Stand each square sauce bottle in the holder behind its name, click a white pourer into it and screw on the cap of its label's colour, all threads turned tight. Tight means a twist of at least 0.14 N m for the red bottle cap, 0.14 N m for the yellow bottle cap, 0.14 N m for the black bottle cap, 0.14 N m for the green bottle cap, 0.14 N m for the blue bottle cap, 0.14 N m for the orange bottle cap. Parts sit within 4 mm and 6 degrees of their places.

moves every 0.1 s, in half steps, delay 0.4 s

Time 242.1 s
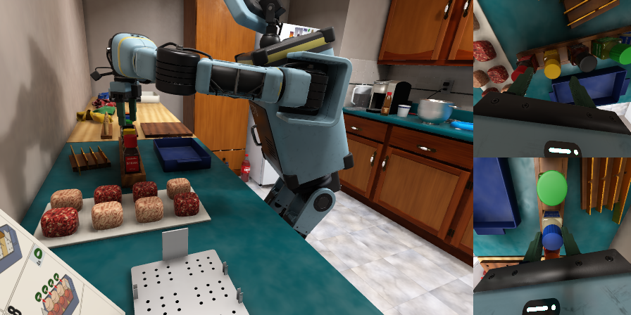C519 R391562520500600500419500441036e445514573 L413551465500600500504500600072e466506410

R500500500500506500500
R500500500500534500500
R499502499499566501500
R497502500499592501500e500498500
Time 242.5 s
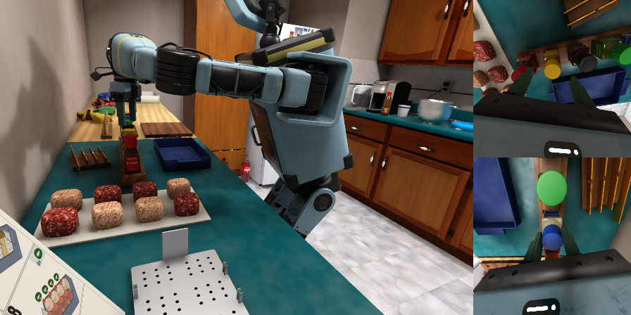C519 R391562520500600500419500441036e445514573 L413551465500600500503500600072e466506410

R497502500497608503500
R499502499497614503500
R499502499497616503500e501502501
R499502499497616503500
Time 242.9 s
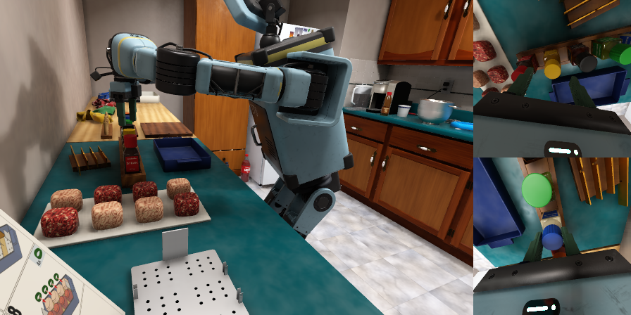C519 R391562520500600500404500471036e445515573 L413551465500600500504500600072e466506410

R497502500497618503500
R497502500497616503500
R497502500499616504500e500502500
R499502499499616504500
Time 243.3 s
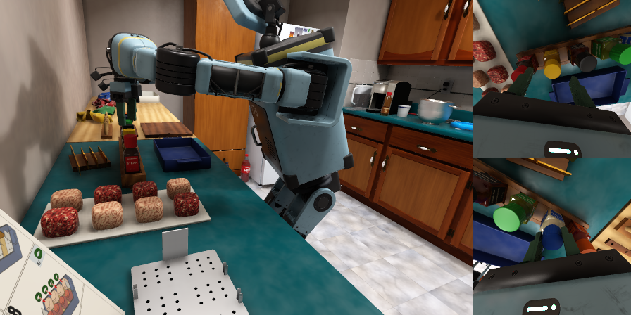C519 R391562520501600501415500552036e444515573 L413551465500600500504500600072e466506410

R499502499497618506500
R500502500496616504500e500504506
R500502500496616504500
R500502500497616503500
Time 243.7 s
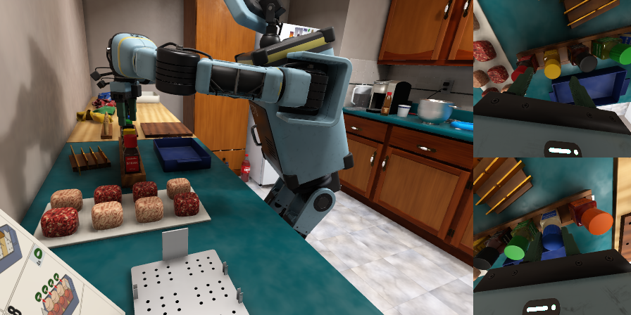C519 R391563520501600501484499599036e444516572 L413551465500600500503500600072e466506410

R499502499497614503500
R500502500497598503500e500502506
R500502500497580503500
R499502499497560503500
